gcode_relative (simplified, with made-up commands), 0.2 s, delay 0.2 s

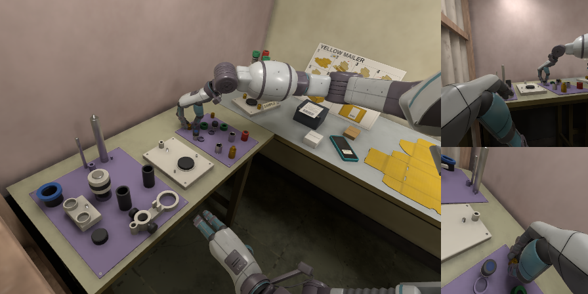R 776 -372 26, 0 0 -100, 99 17 0, 8, tips 21 41 153, 34 68 155, 9 70 154. L 458 18 30, 32 -60 -73, -89 9 -46, 119, tips 21 14 152, 30 -130 154, 6 -130 154. Base. Camera 402 366 636, 22 -72 -65, -91 -39 13

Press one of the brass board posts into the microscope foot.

T1 G91 G1 X-7.8 Y20.1 Z23.5 A0.0 B0.0 C0.0 S0.0
